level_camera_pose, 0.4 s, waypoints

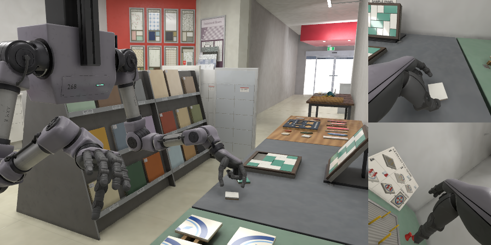R -141 242 522, 18 61 -77, 54 -72 -44, 96, tips 15 -12 123, 26 105 124, 5 106 125, -16 106 122, -40 102 103. L 182 424 1054, -7 82 -57, -100 -7 3, 40, tips 15 -9 124, 24 -84 126, 5 -43 74, -11 -40 66, -27 -38 59. Base. Camera 467, 0 18 98, 100 -1 0
R465561380518561423554428456096t500500500i500500500m500500500r500500500l500500500 L545606514493582443400493503040t500500500i500500500m500500500r500500500l500500500 B500500500

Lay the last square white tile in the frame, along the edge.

L545613510493582443400493503036t501497500i500503500m500499500r500500501
